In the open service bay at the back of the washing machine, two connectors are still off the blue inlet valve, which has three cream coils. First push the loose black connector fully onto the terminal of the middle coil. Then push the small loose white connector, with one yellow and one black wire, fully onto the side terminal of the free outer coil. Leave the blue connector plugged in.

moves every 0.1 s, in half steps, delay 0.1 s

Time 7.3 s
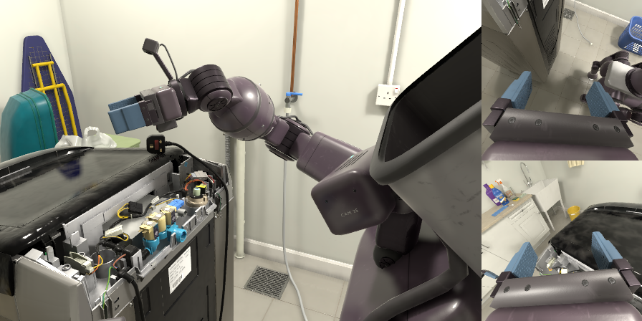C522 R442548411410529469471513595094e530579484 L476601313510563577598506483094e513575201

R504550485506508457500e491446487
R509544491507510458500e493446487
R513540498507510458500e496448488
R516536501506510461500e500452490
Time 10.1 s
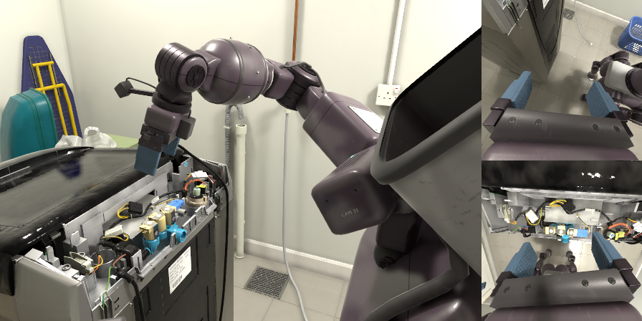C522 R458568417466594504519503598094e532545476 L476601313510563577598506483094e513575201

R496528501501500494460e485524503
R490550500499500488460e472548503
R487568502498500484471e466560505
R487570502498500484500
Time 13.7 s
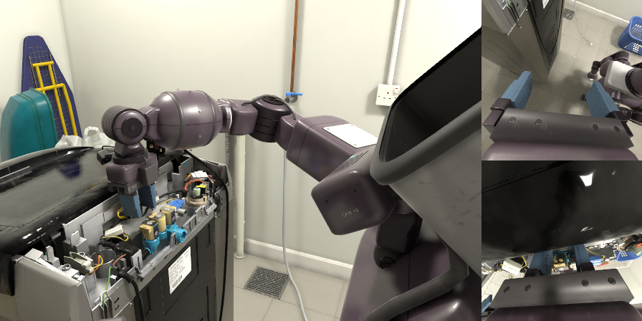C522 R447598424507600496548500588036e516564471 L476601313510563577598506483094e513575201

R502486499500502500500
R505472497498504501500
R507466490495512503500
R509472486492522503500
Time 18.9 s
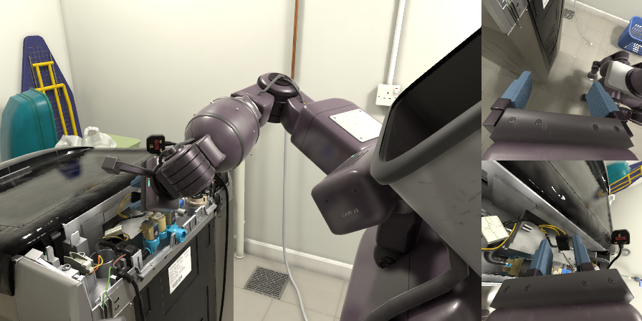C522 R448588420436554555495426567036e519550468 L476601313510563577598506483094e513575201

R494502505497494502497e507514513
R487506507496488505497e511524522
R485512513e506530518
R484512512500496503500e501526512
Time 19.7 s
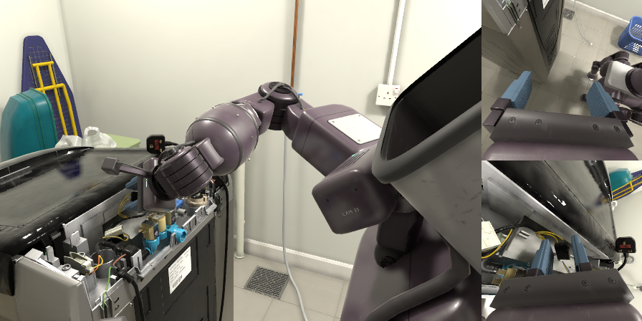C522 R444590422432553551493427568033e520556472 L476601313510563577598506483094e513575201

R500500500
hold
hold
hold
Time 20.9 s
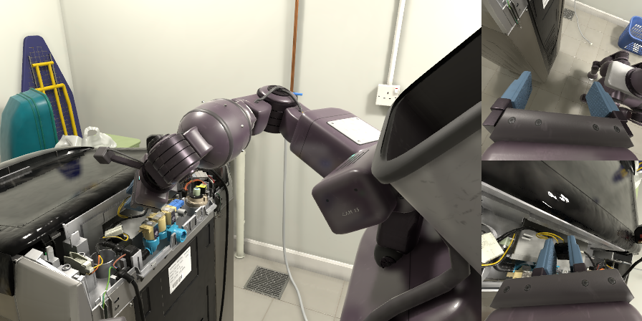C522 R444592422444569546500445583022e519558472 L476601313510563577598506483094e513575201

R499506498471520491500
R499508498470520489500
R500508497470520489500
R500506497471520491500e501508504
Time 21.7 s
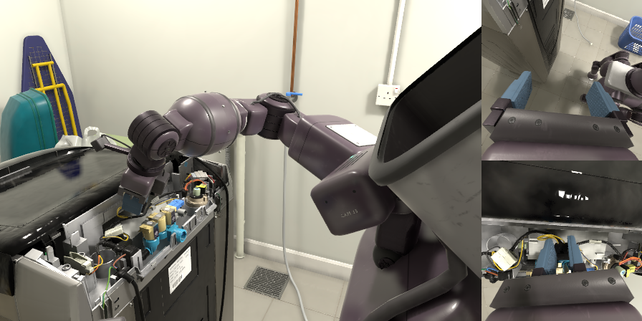C522 R444594422467592522522485596022e518563473 L476601313509563577598506483094e513575201

R499506496470520489500
R499506498471520491500e503508505
R499506498471520491500
R500506497474516491500
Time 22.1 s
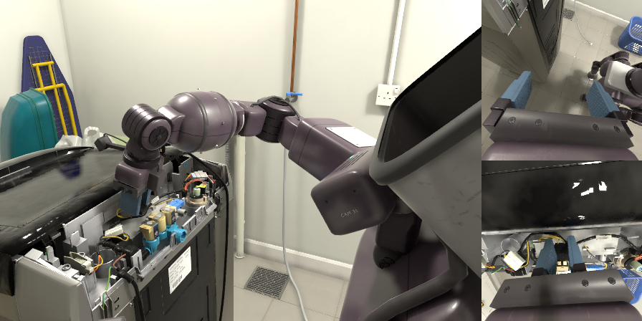C522 R444595421475597506535503594022e519565475 L476601313510563577598506483094e513575201

R500512497480514492500
R502514496488508497500
R504514495494504499500
R503510498497502500500
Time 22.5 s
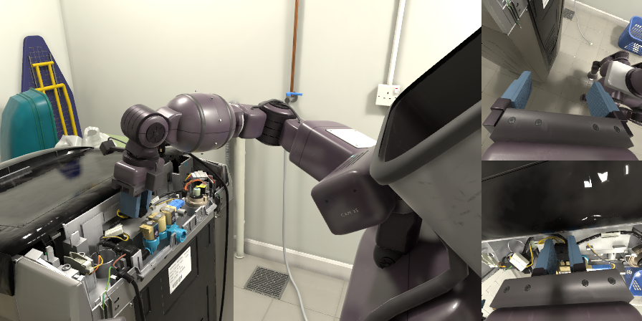C522 R444598420478598497541512590022e520568476 L476601313510563577598506483094e513575201

hold
hold
hold
hold
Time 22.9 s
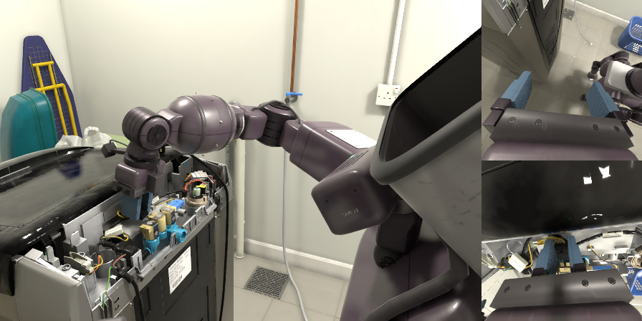C522 R445598420479598497542512590022e520569476 L476601313510563577598506483094e513575201

R502500499496500501500
R503498498492500499500
R506496498490502500500
R505496497492502499500
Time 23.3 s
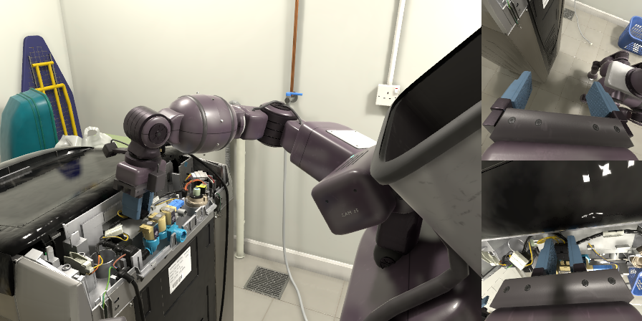C522 R445598420479597493542515589022e521569477 L476601313510563577598506483094e513575201

R506500498
R506500498
R508502497
hold
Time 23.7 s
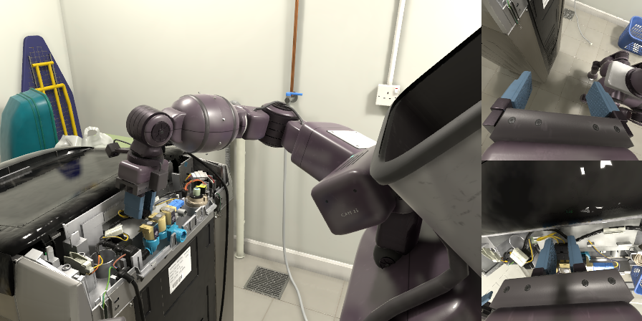C522 R446597420479597491543518589022e522569478 L476601313510563577598506483094e513575201

R505504497
R505506497
R505508497
hold
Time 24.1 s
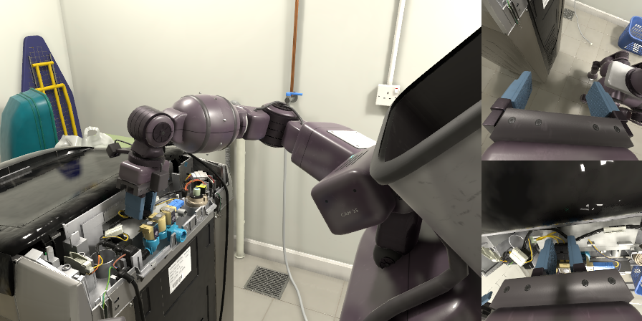C522 R447598419479597491543518589022e522570478 L476601313510563577598506483094e513575201

R503504498
R505502497
hold
R505500497
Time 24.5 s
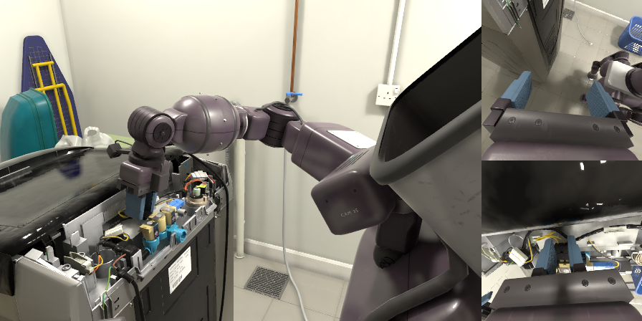C522 R447598419478597491543518588022e522570478 L476601313510563577598506483094e513575201

hold
hold
R509500496
R513500493
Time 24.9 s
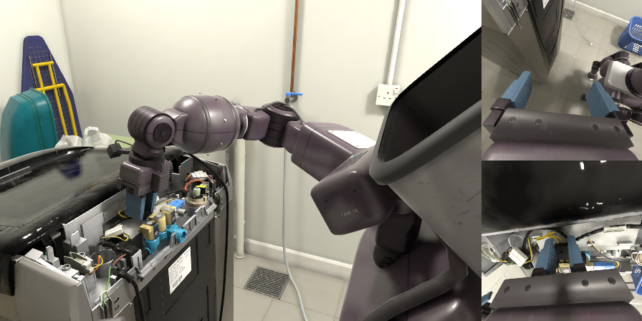C522 R447598419478597491543518588022e522570478 L476601313510563577598506483094e513575201

R514500492
R516500491
hold
R516502491
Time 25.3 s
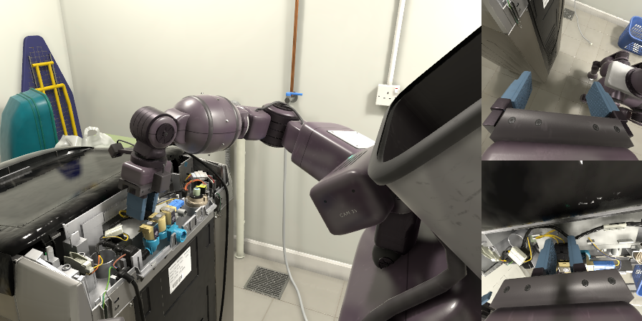C522 R447598419477597491543518588022e523570478 L476601313510563577598506483094e513575201

hold
hold
hold
hold
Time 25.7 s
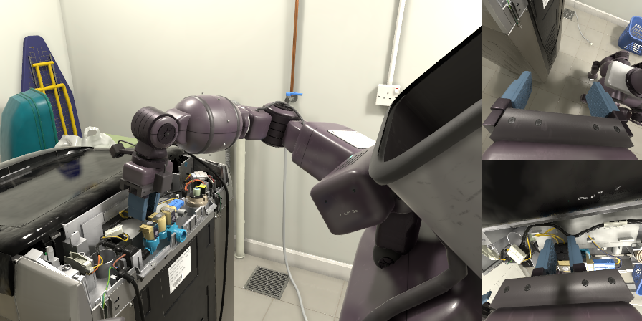C522 R448598419478597491543518588022e523570478 L476601313510563577598506483094e513575201

hold
R505500497
R500500500
R498500501
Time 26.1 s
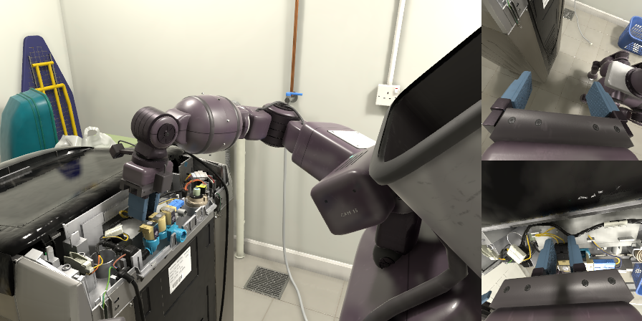C522 R448598419478597491543518588022e522570478 L476601313510563577598506483094e513575201

R496500501
hold
hold
R500500500
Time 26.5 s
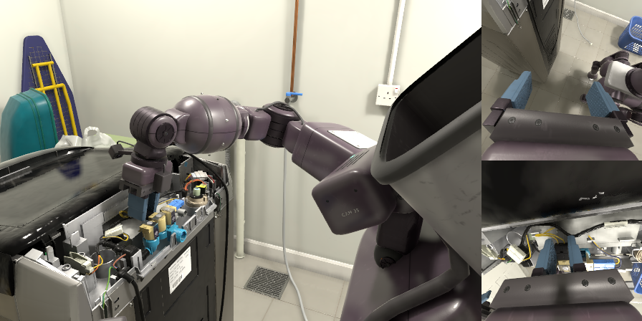C522 R448598419479597491543518589022e522570478 L476601313510563577598506483094e513575201

hold
hold
hold
R500500500500500500510
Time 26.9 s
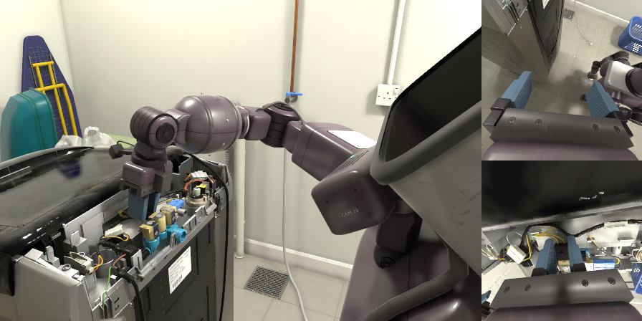C522 R448598419479597491543518589022e522570478 L476601313510563577598506483094e513575201

R500500500500500500509
hold
hold
hold
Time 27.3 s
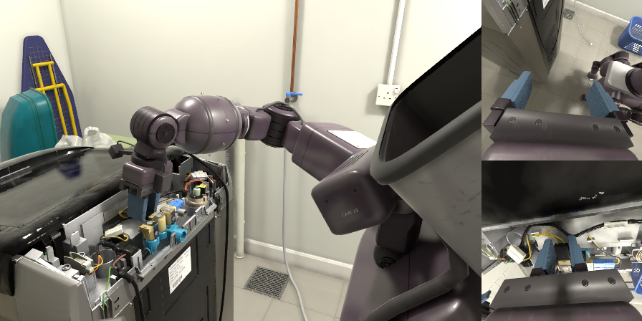C522 R448598419479597491543518589031e522570478 L476601313510563577598506483094e513575201

hold
hold
hold
R501482502
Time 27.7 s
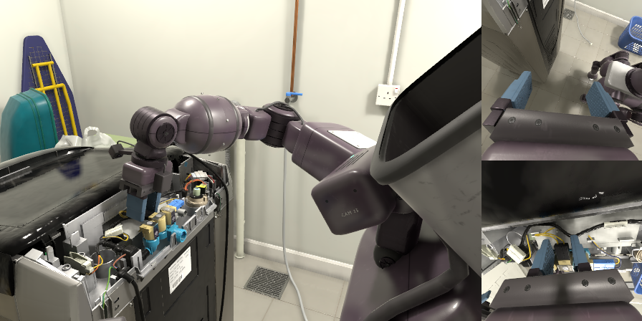C522 R448598419479597491543518589031e522570478 L476601313510563577598506483094e513575201

R504464502500498500505
R501456494499490498500
R496466484499480496500
R487480475499470496500
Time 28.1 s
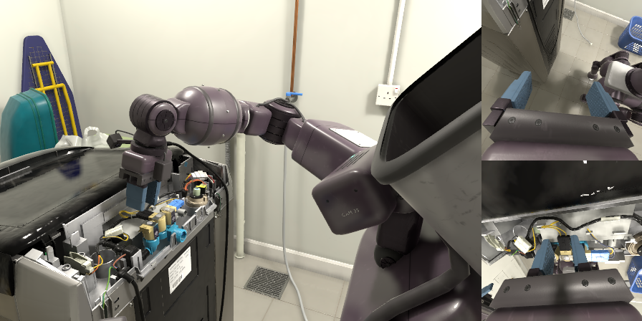C522 R449591418480597489539518591031e522568478 L476601313509563577598506483094e513575201

R483490470500466497500
R482496468499464496500
R479500468499464496500
R478500469498464497500e469498471
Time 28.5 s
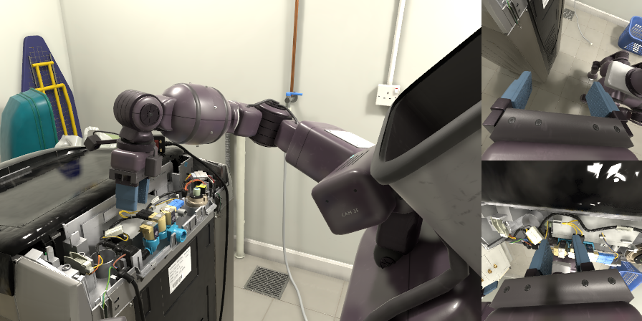C522 R445589412486598485516517597036e516568473 L476601313510563577598506483094e513575201

R479500468498464497500
R481498467499466496500
R481500470499466496500
R482500471500466497500
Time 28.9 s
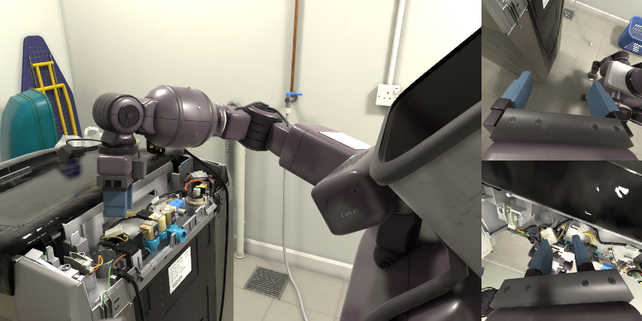C522 R441589405494598482491517598036e510568466 L476601313510563577598506483094e513575201

R485502472499466498500
R488502477499474498500
R491502484500482497500
hold
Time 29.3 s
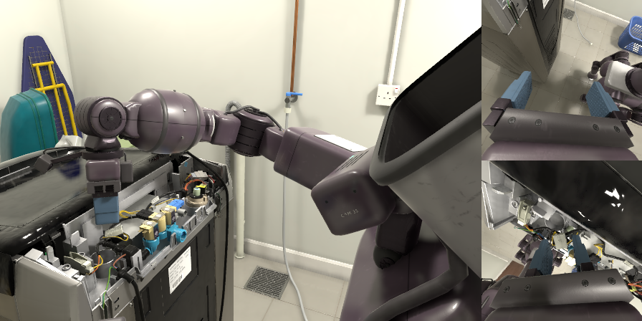C522 R438589400500598481470518594036e503569459 L476601313510563577598506483094e513575201

R498498497500496500500
hold
R500500500
hold
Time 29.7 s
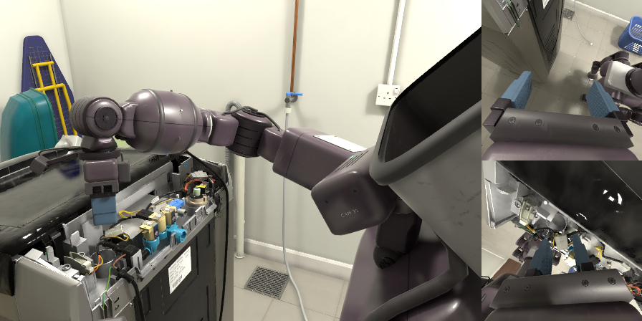C522 R437589399500598481468518593036e503569458 L476601313510563577598506483094e513575201

hold
hold
R502510499506500498497
R503520493512500496497
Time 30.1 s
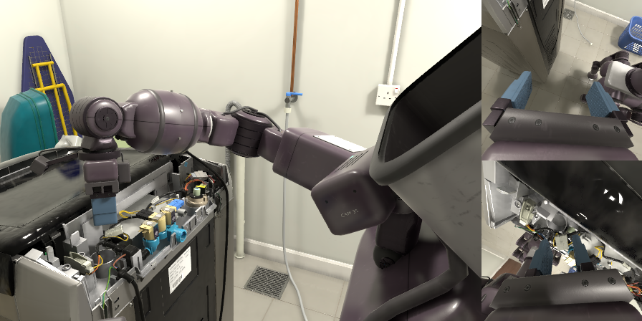C522 R437589399500598482468518593036e503569458 L476601313510563577598506483094e513575201

R503526490512498496500
R503526493508498497500
R502524496e499502498
R500522497502500499500
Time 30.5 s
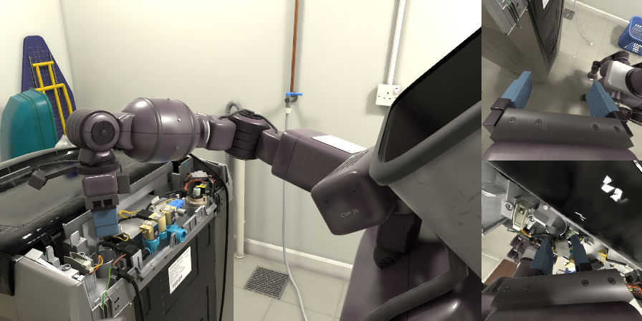C522 R438594398503599489468512594033e502570457 L476601313510563577598506483094e513575201

hold
hold
hold
R500500500500500500467
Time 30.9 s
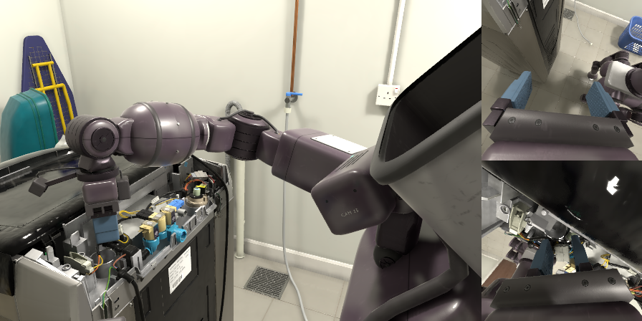C522 R438597398503599489468511594033e502570456 L476601313510563577598506483094e513575201

hold
hold
hold
hold
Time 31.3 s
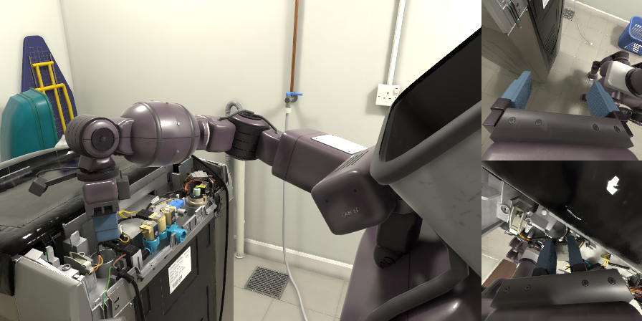C522 R438597398503599489468511594022e502570456 L476601313510563577598506483094e513575201

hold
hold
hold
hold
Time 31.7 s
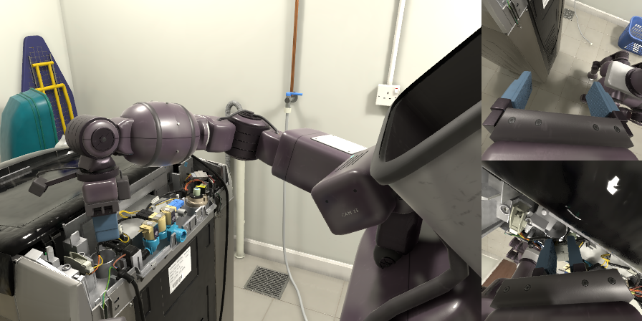C522 R438597398503599489468511594021e502570456 L476601313510563577598506483094e513575201

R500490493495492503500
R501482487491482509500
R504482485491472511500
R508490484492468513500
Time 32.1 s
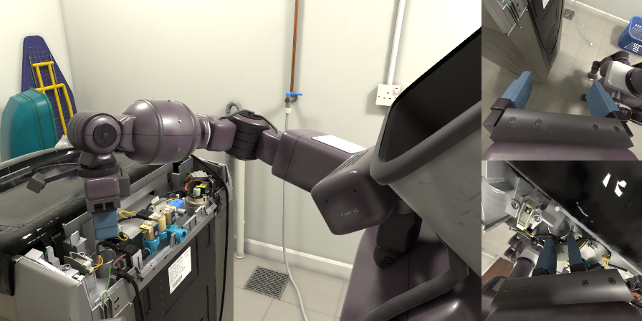C522 R438594396500599485457513589022e502570457 L476601313510563577598506483094e513575201

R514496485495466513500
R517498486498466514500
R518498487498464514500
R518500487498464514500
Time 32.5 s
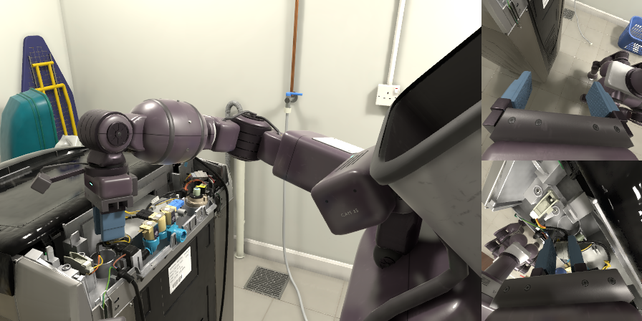C522 R441593393495598483438510578024e503572459 L476601313510563577598506483094e513575201

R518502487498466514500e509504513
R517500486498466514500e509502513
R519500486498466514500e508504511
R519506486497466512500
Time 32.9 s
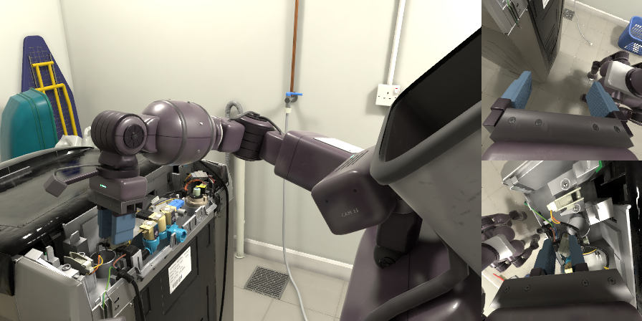C522 R445593390489597480420503559027e505572461 L476601313510563577598506483094e513575201

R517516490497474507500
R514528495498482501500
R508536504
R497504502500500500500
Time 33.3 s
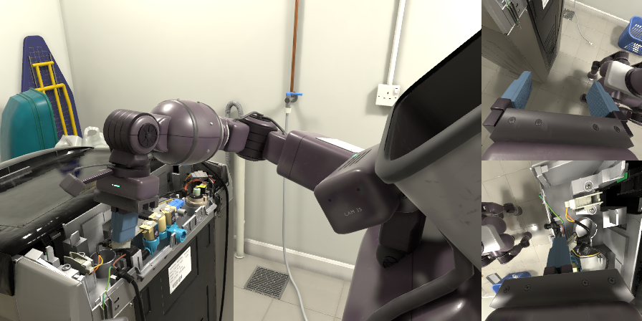C522 R448592389486596477410498544000e507574464 L476601313510563577598506483094e513575201

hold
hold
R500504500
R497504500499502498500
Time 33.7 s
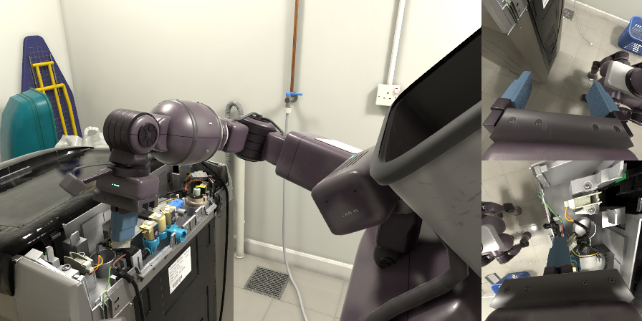C522 R448592389486596477411498545000e506574464 L476601313510563577598506483094e513575201

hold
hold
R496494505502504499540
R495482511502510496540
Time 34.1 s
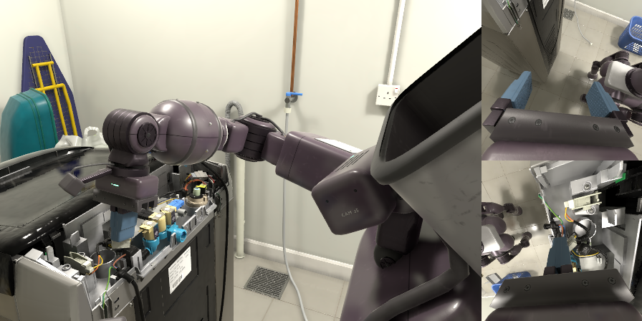C522 R447592389487596477411498546000e506573463 L476601313510563577598506483094e513575201

R495480521505520494540
R495486531509528491540
R492492537510532490528
R491492536509532491500e506478501
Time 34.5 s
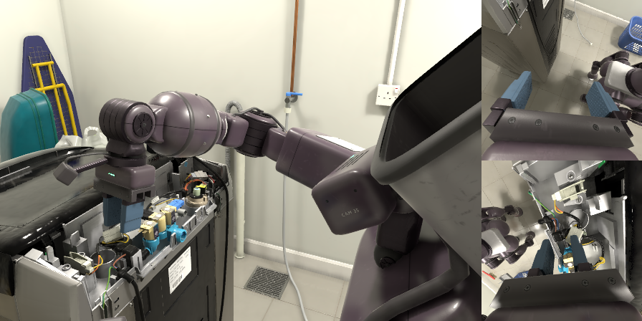C522 R447589394488598483419500559038e506571463 L476601313509563577598506483094e513575201

R494492529508526494500
R497494520506518495500
hold
R498502504502504499500
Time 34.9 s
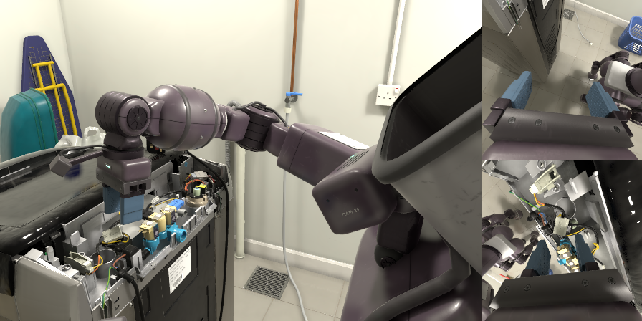C522 R446587399490599490430501571044e507567463 L476601313509563577598506483094e513575201

R500500500
R500498500500500500500
hold
R500502500
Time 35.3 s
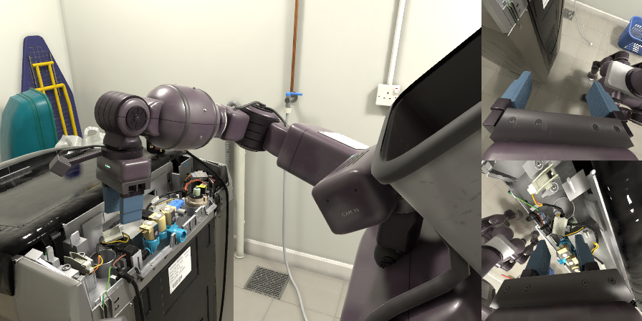C522 R445587399490599490430501572044e507567463 L476601313510563577598506483094e513575201

hold
hold
R497502495507504503492
R493504490516510506500
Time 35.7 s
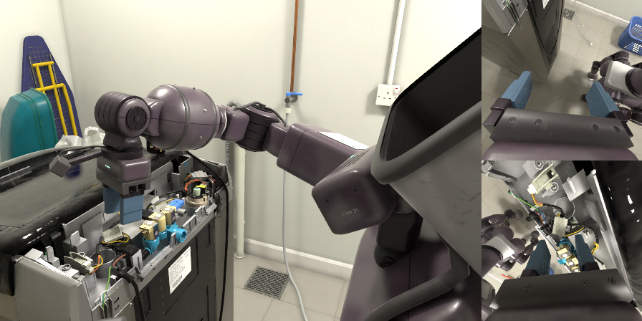C522 R445587399490599491431499572044e507567463 L476601313510563577598506483094e513575201

R490506485524514510500
R490506485525514511500
R490508485527516510500
R490508485528516512500
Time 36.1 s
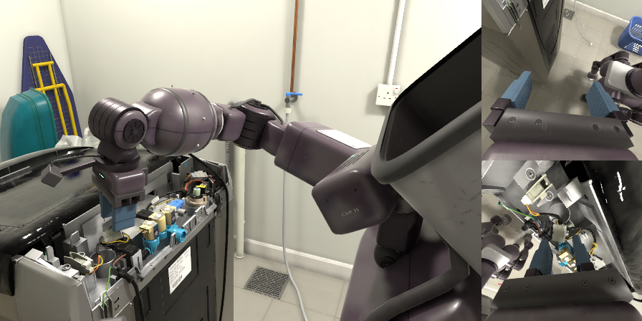C522 R443589396483598510440482578036e504563457 L476601313510563577598506483094e513575201

R488506484528516512500
R489504485528516512500
R491504487527516510500
R492506486524514510500
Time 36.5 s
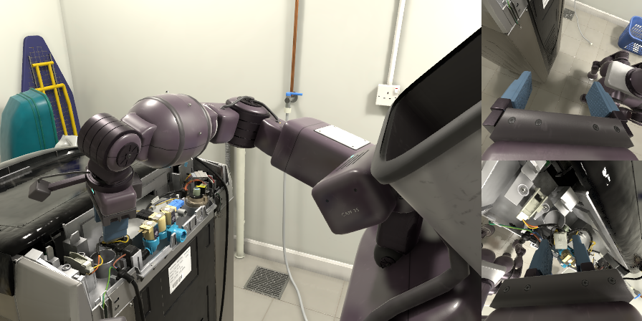C522 R441590393478593529450464579036e500560451 L476601313510563577598506483094e513575201

R493504487519510509500
R494502492513508505500
R498500497507504503500
hold
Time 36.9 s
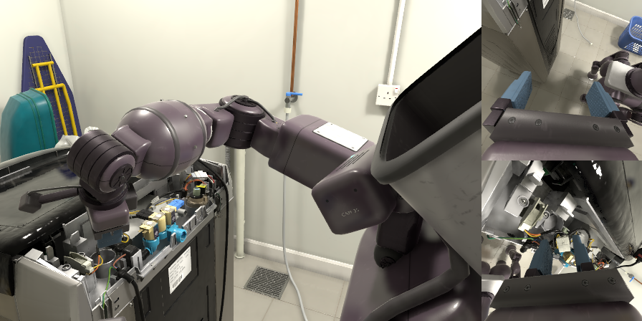C522 R440590391477588542458452577036e497558444 L476601313510563577598506483094e513575201

R500500500500500500500
hold
hold
R499514508503500500497e502498503
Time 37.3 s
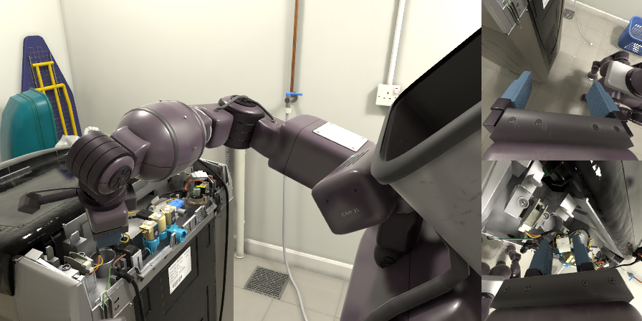C522 R440590391477587542458452577036e497558444 L476601313510563577598506483094e513575201

R496524515504498499500
R494528516
R494522512
R496516508502500499465
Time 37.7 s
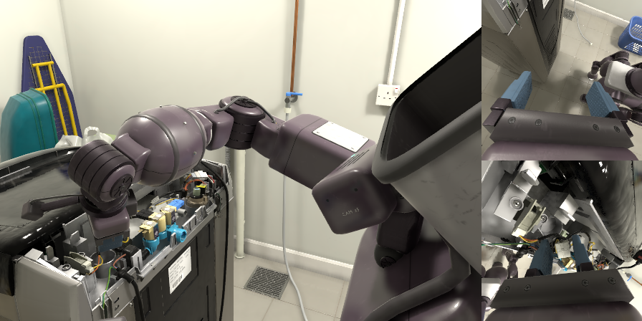C522 R439594393476587544457450575033e498559445 L476601313509563577598506483094e513575201

R496514508502502499500
hold
hold
hold
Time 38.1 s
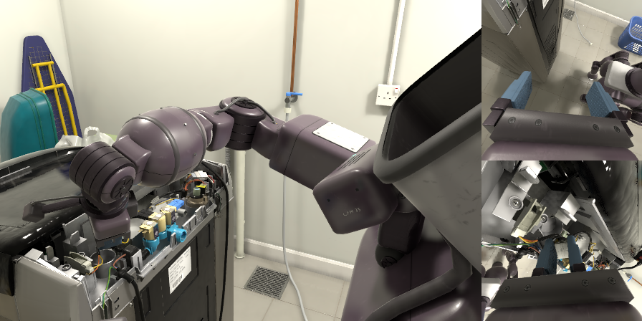C522 R439594393477587544457451576021e497559445 L476601313510563577598506483094e513575201

hold
R493502500492494499500
R494498495482486496500
R497492490475480493500
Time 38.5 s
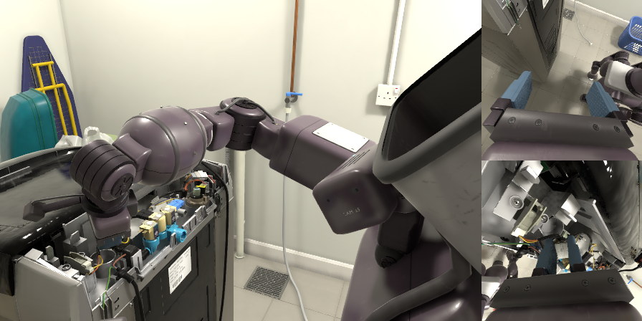C522 R439595393477589540454454576021e498560446 L476601313510563577598506483094e513575201

R503488483474476494500
R511494487473474493500
R513500493471472491500
R514500495471472491500
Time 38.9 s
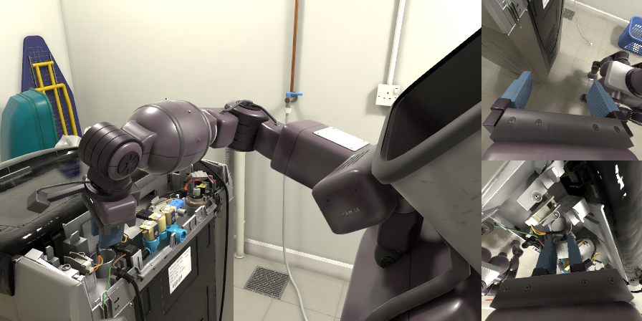C522 R440593391476595519439470573021e500563451 L476601313509563577598506483094e513575201

R515498494471472491500
R518500494473472493500e518520532
R515500494473470493500
R516500496474470491500
